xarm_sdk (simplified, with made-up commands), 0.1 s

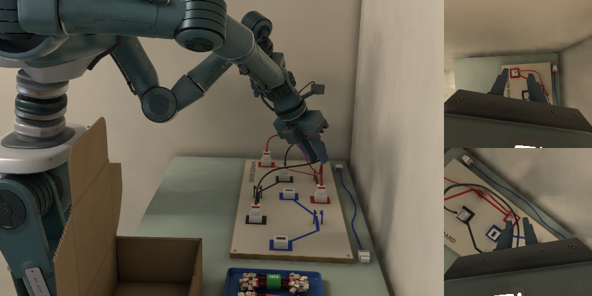R 585 88 908, 46 25 -85, 74 -64 21, 21. L 457 341 999, 12 45 -88, 96 -27 -1, 40. Base. Camera 492 -1166 1335, -10 95 -31, 99 10 0
right.set_servo_cartesian([584.9, 88.4, 907.9, 166.1, -28.6, 55.8])
right.set_gripper_position(164)
left.set_servo_cartesian([457.2, 340.7, 999.4, -179.4, -27.8, 74.2])
left.set_gripper_position(307)
base.move(0.0, 0.0, 0.0)

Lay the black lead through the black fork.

right.set_servo_cartesian([586.0, 88.8, 905.7, 166.1, -28.6, 55.7])
right.set_gripper_position(2)
left.set_servo_cartesian([457.1, 340.8, 999.5, -179.4, -27.8, 74.2])
